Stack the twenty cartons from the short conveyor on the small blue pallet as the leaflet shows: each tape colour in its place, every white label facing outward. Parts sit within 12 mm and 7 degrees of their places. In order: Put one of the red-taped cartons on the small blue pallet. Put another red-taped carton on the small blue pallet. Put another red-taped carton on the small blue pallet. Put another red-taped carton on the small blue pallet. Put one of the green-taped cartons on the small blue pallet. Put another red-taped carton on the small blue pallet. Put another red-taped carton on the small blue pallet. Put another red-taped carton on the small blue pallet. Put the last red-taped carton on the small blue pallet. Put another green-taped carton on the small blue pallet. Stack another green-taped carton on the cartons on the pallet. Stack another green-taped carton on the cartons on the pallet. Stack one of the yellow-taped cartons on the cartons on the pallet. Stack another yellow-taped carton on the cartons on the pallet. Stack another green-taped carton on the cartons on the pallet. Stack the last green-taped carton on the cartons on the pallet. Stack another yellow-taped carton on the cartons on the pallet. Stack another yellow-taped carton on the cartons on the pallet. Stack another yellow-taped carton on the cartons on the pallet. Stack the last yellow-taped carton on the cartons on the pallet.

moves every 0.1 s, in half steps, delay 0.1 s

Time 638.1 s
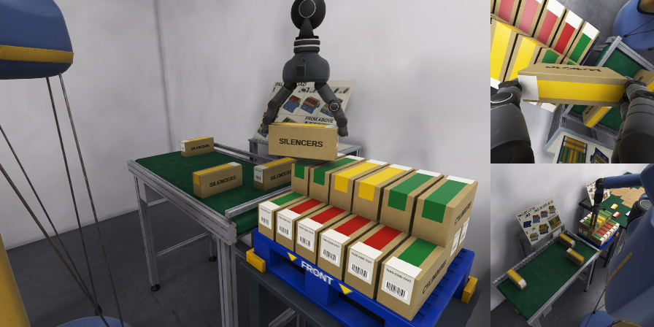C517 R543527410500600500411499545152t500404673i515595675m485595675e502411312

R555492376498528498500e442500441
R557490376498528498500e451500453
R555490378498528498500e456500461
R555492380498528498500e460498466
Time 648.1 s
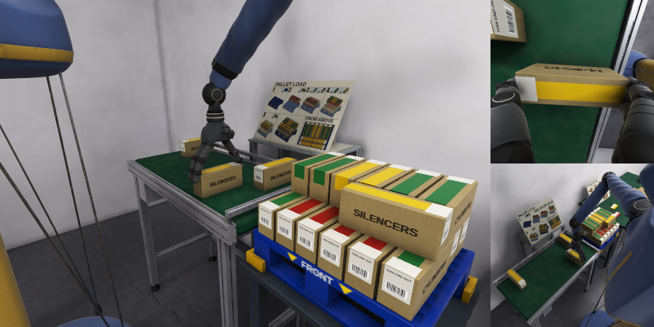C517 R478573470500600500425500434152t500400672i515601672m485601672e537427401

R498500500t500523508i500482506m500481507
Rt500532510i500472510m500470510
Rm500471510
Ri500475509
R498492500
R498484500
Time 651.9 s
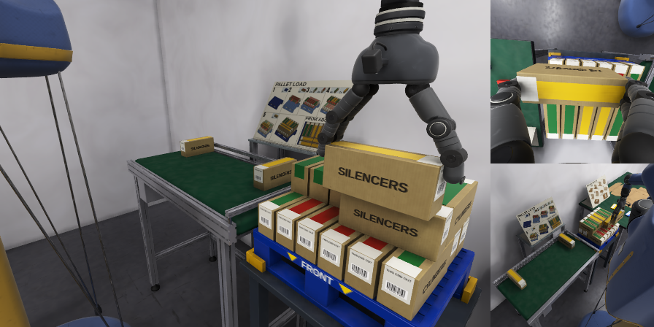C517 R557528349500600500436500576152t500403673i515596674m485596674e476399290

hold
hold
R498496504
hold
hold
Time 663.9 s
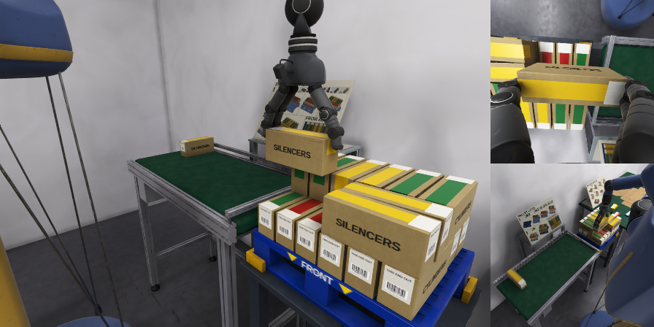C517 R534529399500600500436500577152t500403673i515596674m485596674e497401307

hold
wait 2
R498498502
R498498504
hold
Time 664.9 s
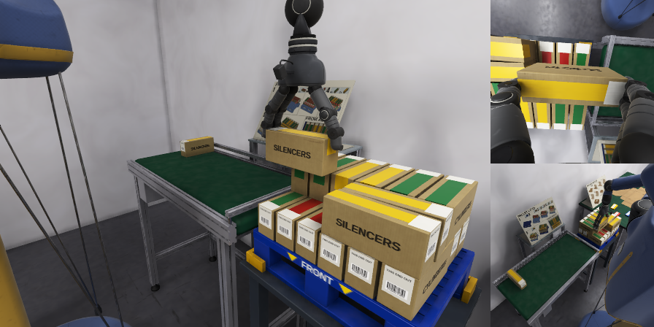C517 R534529400500600500436500577152t500403673i515596674m485596674e497401307

R498538500
R498554502
R500564502502498500500e519512519
R500564504e524516525
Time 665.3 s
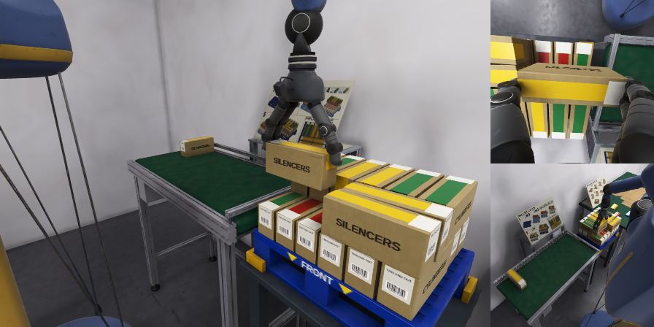C517 R534541400499600500435500576152t500403673i515596674m485596674e501402311

R502554504e521512523
R502542504e521510523
R502528502500500498500e515510515
R500516504e509506511
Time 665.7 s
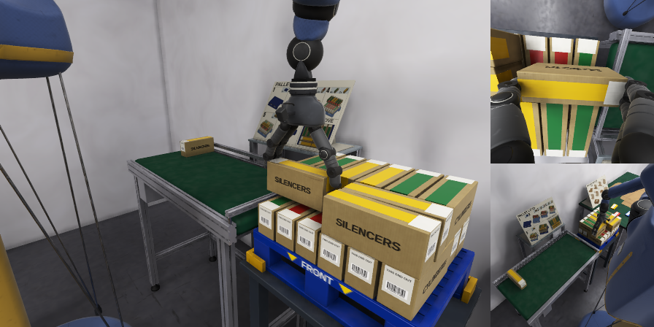C517 R535551401500600500435500576152t500403673i515596674m485596674e505405315

R498506502e508504508
R498502500e504500506
hold
hold
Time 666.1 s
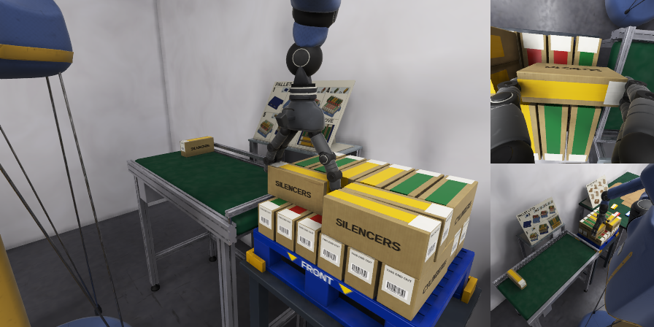C517 R536553401500600500435500576152t500403673i515596674m485595674e506405316

hold
Rt500513505i500487505m500488505
R498496500t500499500i500500501m500500501
Rt500499499i500501499m500501499
Rt500498499i500502498m500502498
R498494498t500499498i500502497m500502497
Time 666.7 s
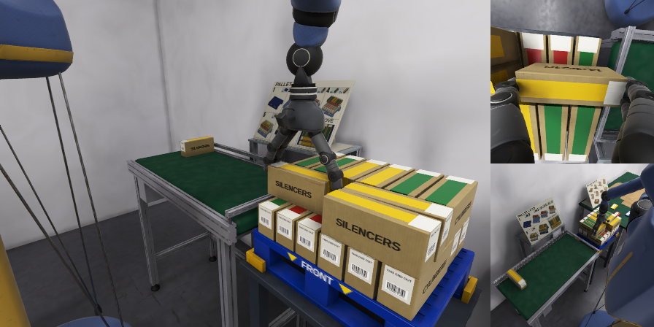C517 R536553401500600500435500576152t500399671i515599673m485598673e506405316

R498492500t500493495i500507495m500507495
R496492500498500498500t500492495i500509494m500509494
R496492502496500496500t500494497
R496490502492500492500t500498499i500502499m500503499
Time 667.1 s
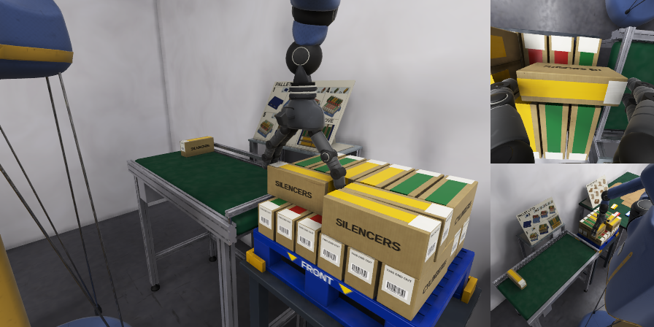C517 R536552401501600499435502576152t500392666i515606667m485606667e506404317

R498486500489500491500m500500501
R502484494487500491500
R507486488489500491500
R511490483494500494500
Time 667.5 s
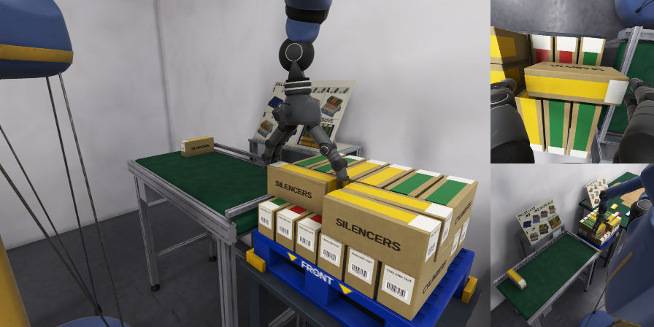C517 R537549400508599491435512575152t500392666i515606668m485606668e508404319

R515494477496500498500
R518496473
R517498475
R511496481i500500501
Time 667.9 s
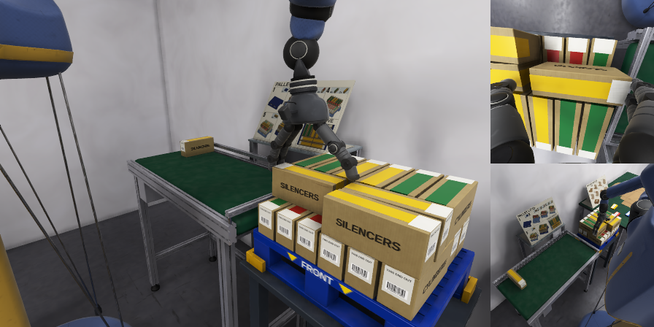C517 R541549395509599490435513575152t500392666i515606668m485607668e507403317

R505492490500500498500m500499500
R498484500e498508494
R494478506
R492474506
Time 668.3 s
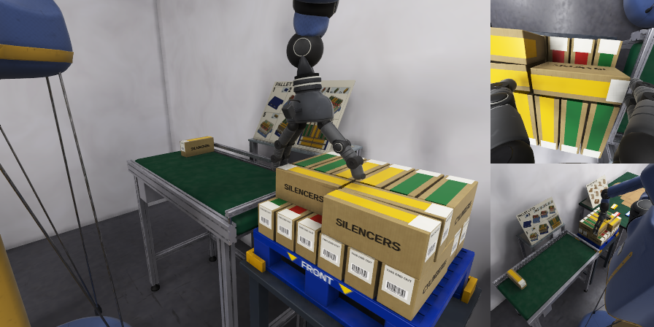C517 R541547394509599490435514575152t500392666i515606668m485606668e505403316

R492474504
R494480504
R496490502
hold
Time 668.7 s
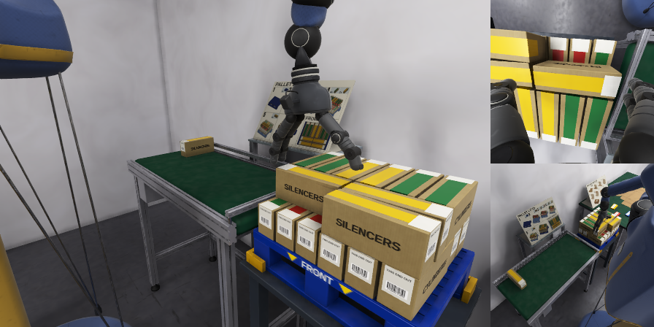C517 R541543395509599490435514575152t500392666i515606668m485606668e504403315

hold
R498496500
hold
R498496498
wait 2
R496496500
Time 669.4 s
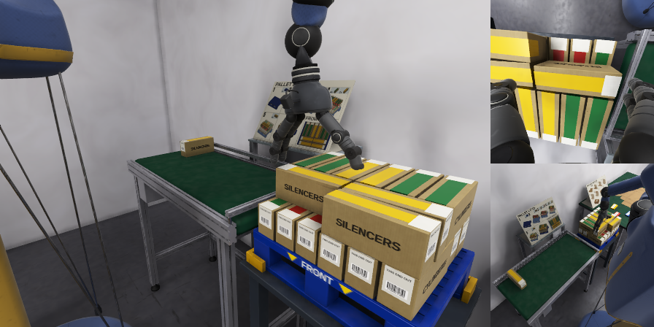C517 R541543395509599490435514575152t500392666i515606668m485606668e504403315

hold
R498494500
R498486500500500502500
R496476504502498502500
R487468521504496504500
R475464544504490504500e504508504
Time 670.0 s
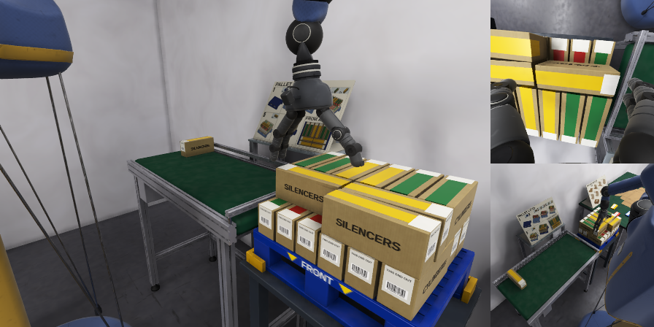C517 R540540395508599491435512575152t500392666i515606668m485606668e503402313

R461474577504484504500e524512529
R448488601502478502500e550514557
R441500616500474502500e563518578
R439502622500474502500
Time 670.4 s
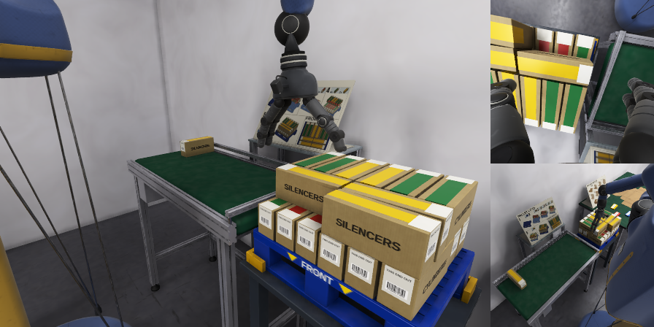C517 R531536412507600494425509566152t500392666i515606668m485606668e512405324

R437504624502474502500
R437504622502474502500
R435504622502474502500
R435504620500474502500
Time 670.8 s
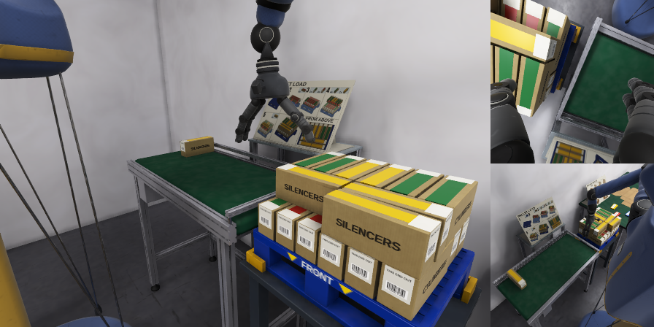C517 R519537438507600496414508550152t500392666i515606668m485606668e526408348

R437506620500472502500
R437508620502472502500
R437508622502474502500e536518636
R437508622502474502500e529514643
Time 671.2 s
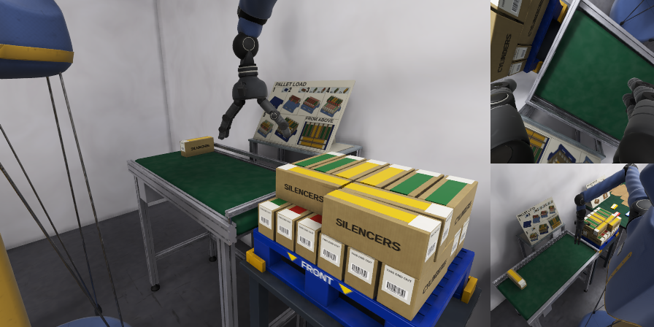C517 R505540464507600498406507532152t500392666i515606668m485606668e535413377

R437508622502474502500e521512643
R435510620500474502500
R437510618500474502500
R437510620502472502500
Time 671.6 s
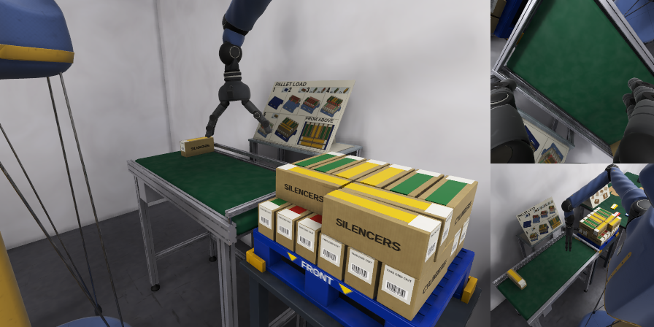C517 R492542490506600499401506514152t500392666i515606668m485606668e538416410

R437510620502472502500
R437508620502474502500e482514631
R437508620500474502500e474512634
R435510622500474502500e470512628
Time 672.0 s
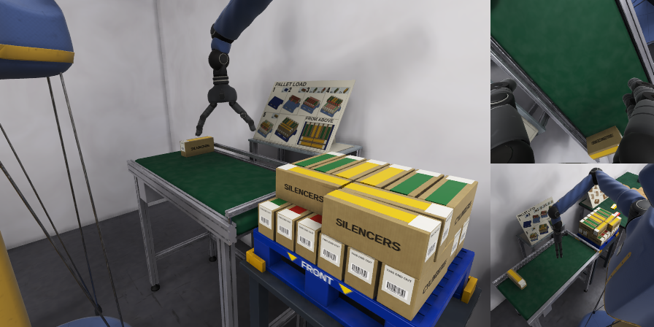C517 R479545515504600500400504494152t500392666i515606668m485606668e534419439

R435510622502474502500
R437510620502474500500
R437510618502474500500
R437508620502472502500e445512614
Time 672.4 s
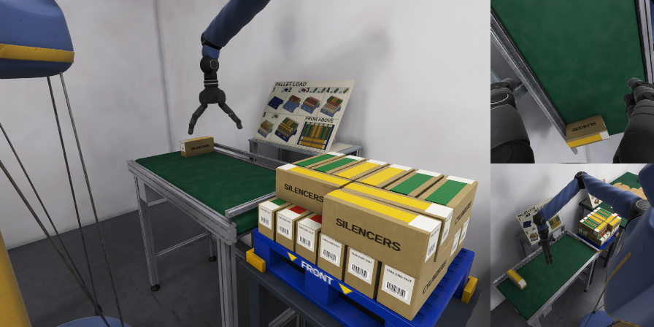C517 R466548541503600500403503475152t500392666i515606668m485606668e524423466

R439508622502474502500e440508610
R437508622502474500500e432512610
R437510620500474500500e428514604
R439508618500474500500e422510603
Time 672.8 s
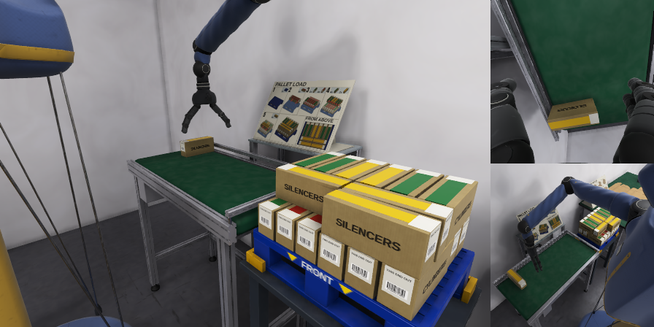C517 R453551567501600500410501456152t500392666i515606668m485606668e510425490

R437508620502474502500e416508601
R441510614502474500500
R451514593502480500500
R462518570502484500500
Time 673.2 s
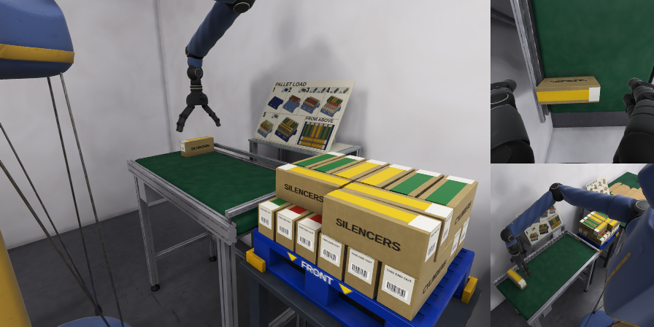C517 R440554591500600499420500440152t500392666i515606668m485606668e492426509

R480516539
R491512515
R498506500
R498502498502500500500
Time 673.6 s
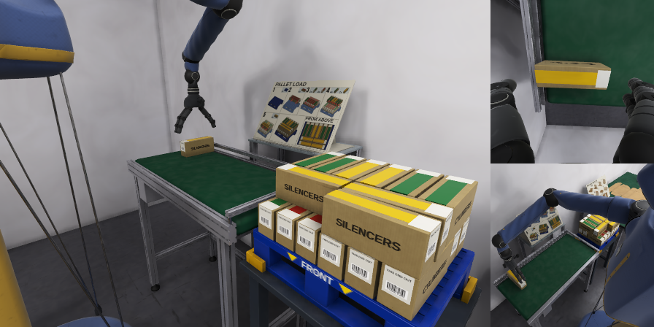C517 R437558599500600500423500436152t500392666i515606668m485606668e487428513

hold
hold
R498498498
hold
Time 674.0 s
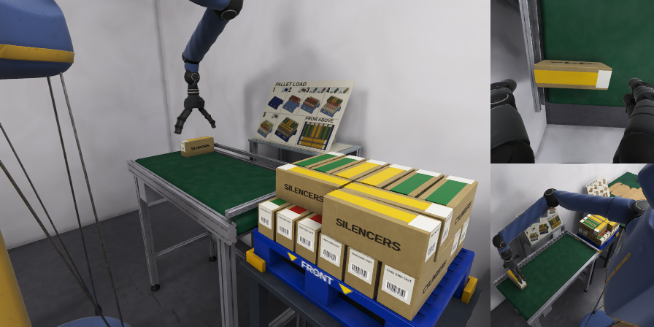C517 R436558599500600500423500436152t500392666i515606668m485606668e487428513

hold
hold
hold
R496498496
hold
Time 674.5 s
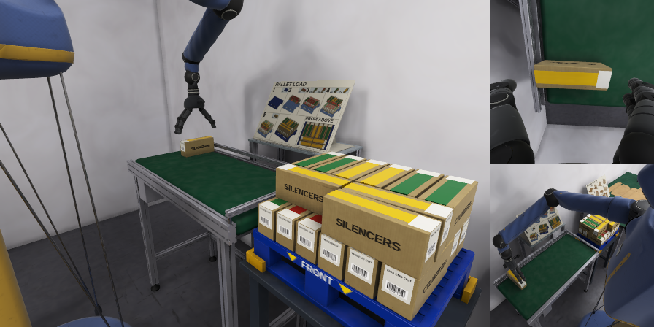C517 R437558599500600500423500436152t500392666i515606668m485606668e487428513

R498498498
hold
hold
R496506498500498500500
R496516500
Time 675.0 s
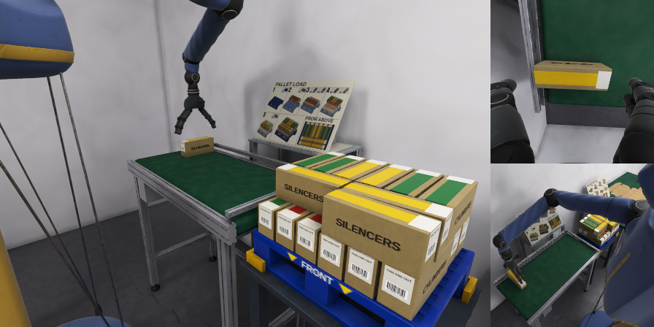C517 R437558599500600500423500436152t500392666i515606668m485606668e487429513

R498532500500498500500
R498542502
R498548500
R498544500
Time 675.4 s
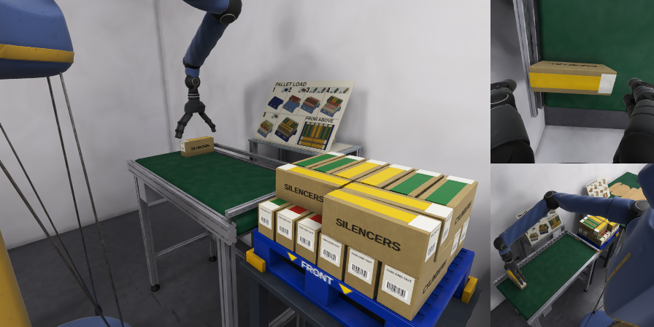C517 R436566599500600500424500435152t500392666i515606668m485606668e485434514

R498536498
R498522498
R498508498
hold
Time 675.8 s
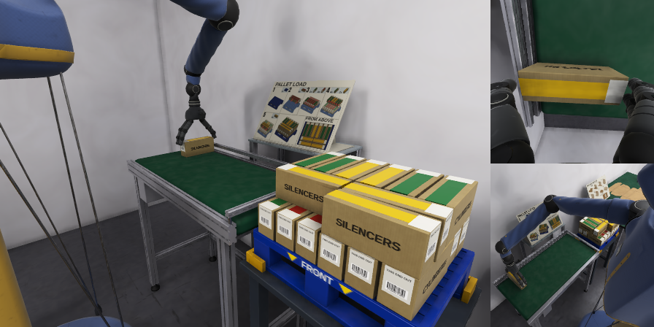C517 R437573599500600500424500435152t500392666i515606668m485606668e483438514

hold
R498498498t500504503i500494504m500497502
R498500498t500512508i500486509m500489508
Rt500512508
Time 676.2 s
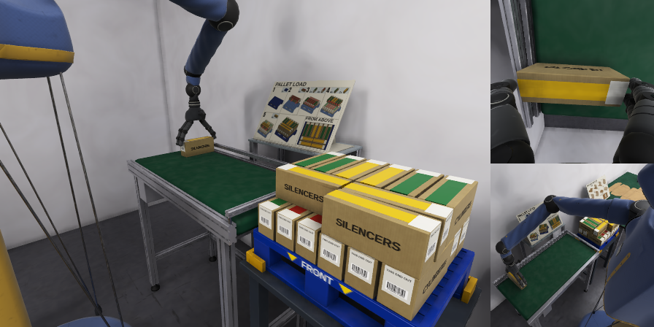C517 R437573599500600500424500435152t500396669i515602671m485603670e483438514

Rt500512507i500496502m500489507
Rt500504501i500493503m500496501
Rt500515506i500483506m500488504
Rt500527510i500473510m500478508
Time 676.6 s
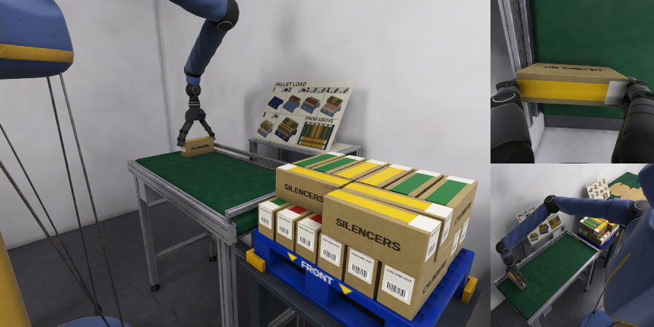C517 R436573599499600500424500435152t500401672i515598673m485598673e483438514

Rt500532511i500470510m500475509
Rt500531510
R498492500i500473509
R498480500
R498454498
R498426498e512454503
